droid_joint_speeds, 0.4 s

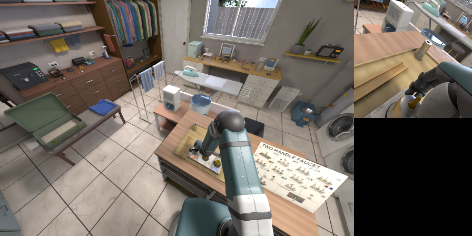R joints -22 57 116 -31 20, 527 216 80, -2 21 -98, 99 11 0, 40, tips 16 17 125, 24 71 125, 6 72 125. Torso joints 847. Base. Camera 17 199 941, 66 22 -71, 32 -95 0

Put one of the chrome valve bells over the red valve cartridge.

[0.01, -0.27, 0.14, 0.14, 0.00, 0.28, 0.001, -0.031, 0.000, 0.000, 0.044, 0.000, 0.000, 0.041, 0.000, 0.000, 0.000, 0.000, 0.000]
